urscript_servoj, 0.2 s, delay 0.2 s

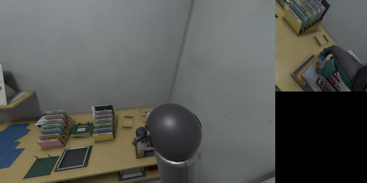R joints -43 18 -37 138 -59 -21 52, 415 100 121, 3 2 -100, 93 38 4, 35, tips 15 22 124, 24 72 125, 6 71 125, -10 40 66, -22 39 60. Torso joints 658. Base. Camera 30 148 785, 84 -6 -54, -7 -100 0
servoj([-0.7553, 0.3073, -0.6519, 2.4010, -1.0212, -0.3731, 0.9125])
rq_move(163)
set_thumb([0.015, 0.022, 0.124])
set_index([0.024, 0.072, 0.125])
set_middle([0.006, 0.071, 0.125])
set_ring([-0.010, 0.040, 0.066])
set_little([-0.022, 0.039, 0.060])
set_torso([0.658])
set_base([0.000, 0.000, 0.0000])

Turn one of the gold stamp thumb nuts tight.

servoj([-0.4577, 0.5227, -0.6072, 2.1354, -1.8289, -1.0072, 0.7099])
rq_move(202)
set_thumb([0.015, 0.030, 0.124])
set_index([0.024, 0.066, 0.125])
set_middle([0.006, 0.066, 0.125])
set_little([-0.021, 0.039, 0.060])
